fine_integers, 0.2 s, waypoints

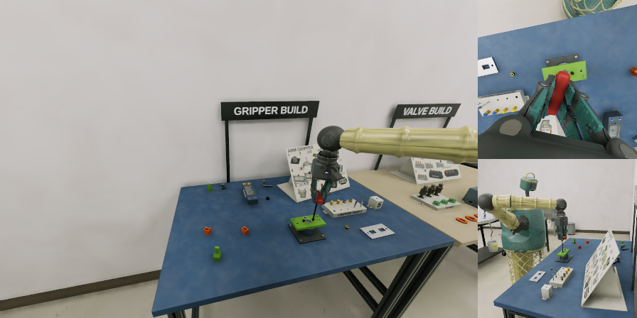R 650 -331 183, -1 0 -100, 29 96 0, 19. Base. Camera 142 -4 559, 92 -3 -39, -3 -100 0
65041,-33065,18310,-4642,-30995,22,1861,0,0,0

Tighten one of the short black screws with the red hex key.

65050,-33021,18279,-11366,-29200,-2,0,-1,1,-2
